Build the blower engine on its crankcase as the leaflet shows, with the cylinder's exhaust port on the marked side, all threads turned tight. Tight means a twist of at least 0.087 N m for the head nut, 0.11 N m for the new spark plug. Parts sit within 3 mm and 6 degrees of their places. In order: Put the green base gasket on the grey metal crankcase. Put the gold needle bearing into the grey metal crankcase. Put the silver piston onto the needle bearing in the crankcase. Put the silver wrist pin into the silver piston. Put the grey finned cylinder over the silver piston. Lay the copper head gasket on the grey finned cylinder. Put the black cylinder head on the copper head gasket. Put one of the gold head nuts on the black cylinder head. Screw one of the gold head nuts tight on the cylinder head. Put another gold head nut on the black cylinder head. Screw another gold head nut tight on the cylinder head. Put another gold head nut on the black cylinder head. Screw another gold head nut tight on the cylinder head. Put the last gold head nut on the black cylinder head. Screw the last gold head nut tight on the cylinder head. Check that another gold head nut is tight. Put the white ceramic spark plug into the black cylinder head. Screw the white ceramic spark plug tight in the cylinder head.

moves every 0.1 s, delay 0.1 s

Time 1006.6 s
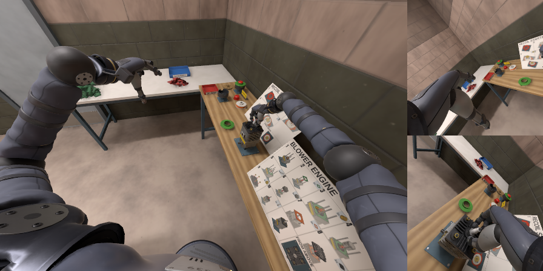C546 R571627395499600501463499593013t515527624i515567626m506543573r490541566l479539559e588573295 L453559365517588544469547417096t515513623i524394624m506394626r490460566l478461560e382579294

hold
Rt500506500i500494500
hold
Ri500494500
Rt500500499i500493500
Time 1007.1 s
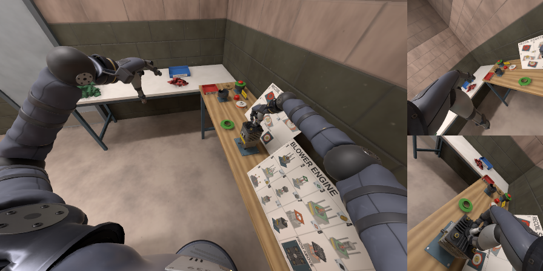C546 R571627395499600501463499593008t515530625i516562626m506543573r490541566l479539559e588573294 L453559365517588544469547417096t515513623i524394624m506394626r490460566l478461560e382579294

Rt501507498i501492498m500500501
Rt502520493i503481492m500500498r500500498l500501498
Rt504532487i506471485m500500497r500500497l500500497
Rt504535485i506469483m500500497l501500497
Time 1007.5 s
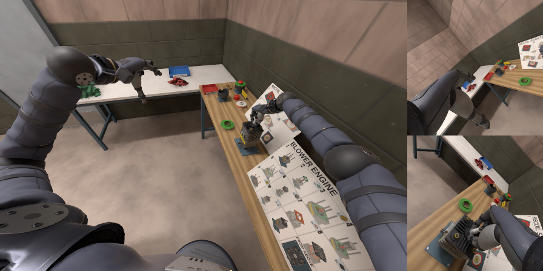C546 R571627395499600501463499593006t515531624i516560625m506544572r490541565l479539558e588573294 L453559365517588544469547417096t515513623i524394624m506394626r490460566l478461560e382579294

Rt504534485i506470484m500500497r500500497l501500497
Rm500500497r500500497
Rm500500497l500500498
Ri506469484m500500497r500500497l500500498
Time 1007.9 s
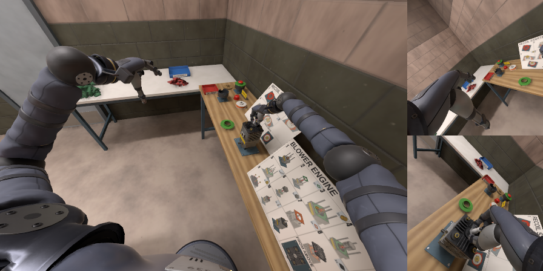C546 R571627395499600501463499593005t514532624i516560625m506544569r490541561l479539555e588573294 L453559365517588544469547417096t515513623i524394624m506394626r490460566l478461560e382579294

R500501499499501500500
R500501499499503500500m500500497r499501497l500501498
R500501499500507499500
R500501499500513499500
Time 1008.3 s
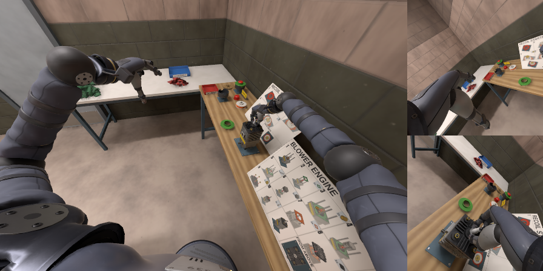C546 R571627395499600500466500594005t514532624i516560625m506545567r490541558l479540553e588573294 L453559365517588544469547417096t515513623i524394624m506394626r490460566l478461560e382579294

R500501499500516500500t506533485m500500497r500501498l500501499
R500501500500517500500e507496497
R500501500500516499500
R501501499500512499500
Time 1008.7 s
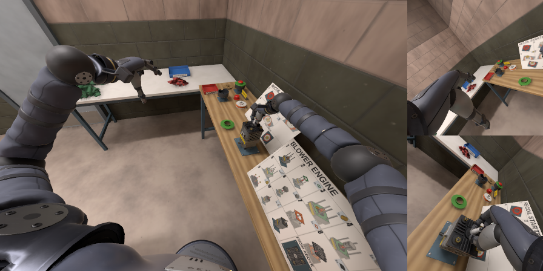C546 R571626395499600500488500599005t512532624i516560625m506545564r490542556l478541551e591572293 L453559365517588544469547417096t515513623i524394624m506394626r490460566l478461560e382578294

R501501499500508500500
R501501499500507499500t509533485m500500498r500501500l500501499
R501501499500508499500
R501501499500508499500
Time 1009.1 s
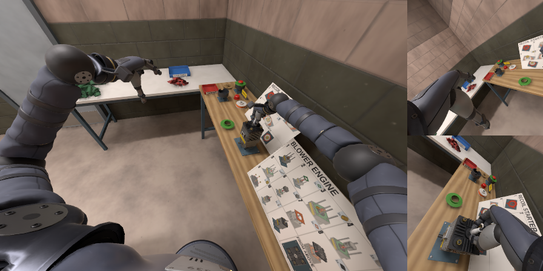C546 R571626395499600500501500600005t511532624i516560625m506545564r490543556l478542551e592571293 L453559365517588544469547417096t515513623i524394624m506394626r490460566l478461560e382579294

R501501499500507499500
R501501499500507499500t511533485
R501501499500508499500
R501501499500508499500
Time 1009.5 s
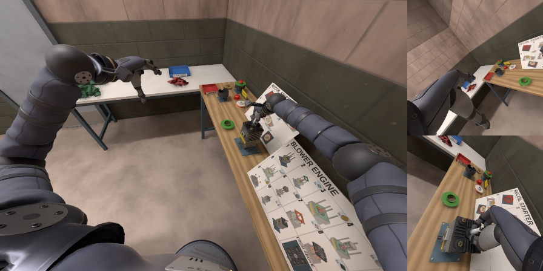C546 R571626395499600500511500599005t511532624i516560625m506545563r490543556l478542550e592571293 L453559365517588544469547417096t515513623i524394624m506394626r490460566l478461560e382579294

R501501499500507499500
R500501499500507500500
R500501499500508500500
R501501499500508499500t513533485
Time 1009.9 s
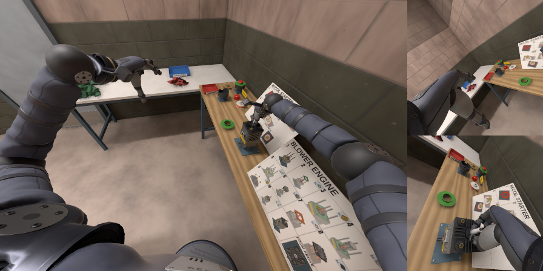C546 R571626395499600500521500598005t511532624i516560625m506545563r490543556l478542550e591570294 L453559365517588544469547417096t515513623i524394624m506394626r490460566l478461560e382579294

R501501499500508499500
R501501499500508499500
R500501499500508499500
R500501499500508500500
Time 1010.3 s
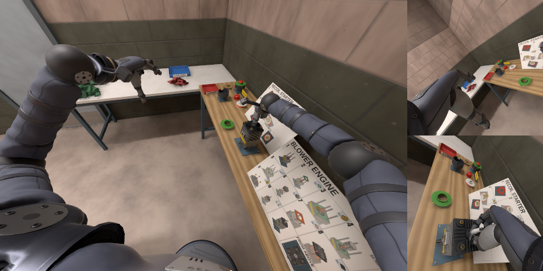C546 R571626395499600501532499595006t511532624i516560625m506545563r490543556l478542550e589570294 L453559365517588544469547417096t515513623i524394624m506394626r490460566l478461560e382579294

R501501499500507500500
R501501499499507499500t515534485
R501501499499507499500
hold
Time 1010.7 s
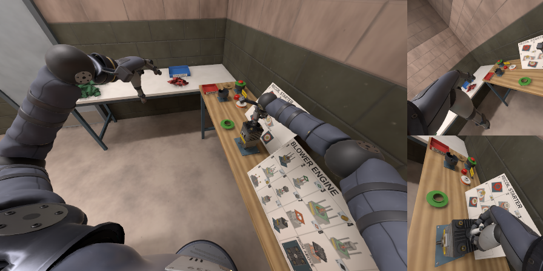C546 R571626395499600500541500591005t510532624i517560625m506545562r490543556l478542550e587570295 L453559365517588544469547417096t515513623i524394624m506394626r490460566l478461560e382579294

hold
Rt513526490i503476489
Rt505509498i501492497
Rt500499500i500501500
Rt500498500i499502500
Rt500496500i499503500
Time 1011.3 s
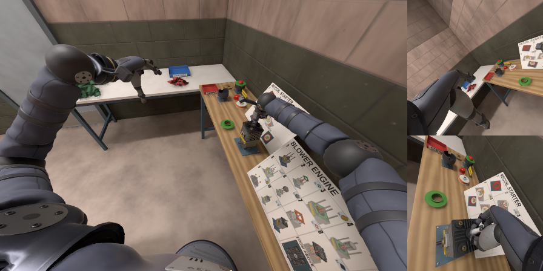C546 R571626395499600500542500591007t510532624i518561625m506545562r490543556l478542550e587570296 L453559365517588544469547417096t515513623i524394624m506394626r490460566l478461560e382579294

Rt501496500i499504500
Rt503495500i498505499m500498504r500498503l500498504
Rt504498501i498504500m500499509r500497504l500499503
Ri499502500m500499508r500499505l501498506
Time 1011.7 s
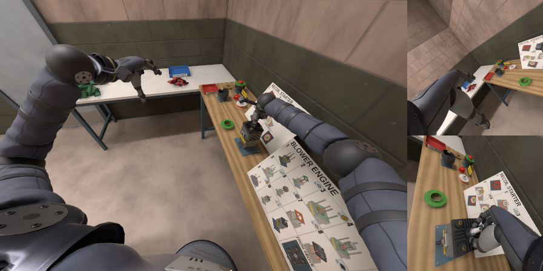C546 R571627395500600500543500590013t510527624i517565625m506545563r490543557l478541551e587570296 L453559365517588544469547417096t515513623i524394624m506394626r490460566l478461560e382579294

Rt503501500m500501512r500499503l501499503
Rt502501500i500499500m500501510r500500502l500500502
Rr500500502l500500502
Rm499501505r500500502
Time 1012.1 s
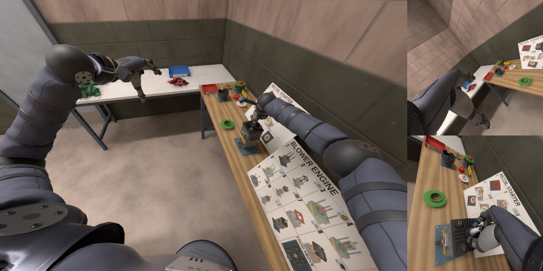C546 R571626395500600500543500590014t514527624i516568625m506543575r490540562l478540556e587570296 L453558365517588544469547417096t515513623i524394624m506394626r490460566l478461560e382579294

Rr500500502
Rm500500499r500500502l500500502
R499493499t500491500i499508500m500500499r500500502e502493499
R499483500t500490500i499510500m500500498r500500502
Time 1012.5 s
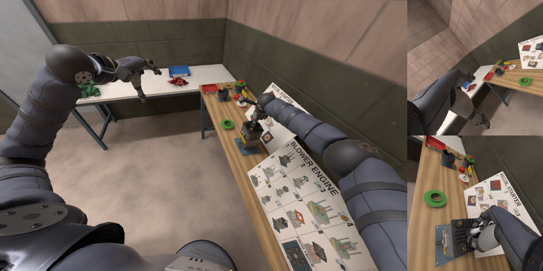C546 R571627395500600500543500590014t515527624i516567625m506544580r490541564l478540558e587570296 L453559365517588544469547417096t515513623i524394624m506394626r490460566l478461560e382579294

R501474500m500499497l501500501
R502469499i500504500
R508468495501500499500m500499498
R516470489504500498500m500500498
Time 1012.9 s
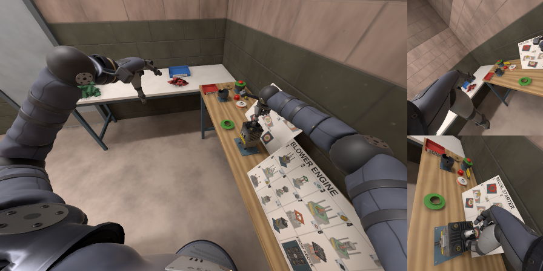C546 R571617394500600500543500590028t515517624i515577626m506544576r490541566l479539560e589565296 L453559365517588544469547417096t515513623i524394624m506394626r490460566l478461560e382579294

R522475486504500498500
R520481487503500499500
R513489492502500499500e516492490
hold
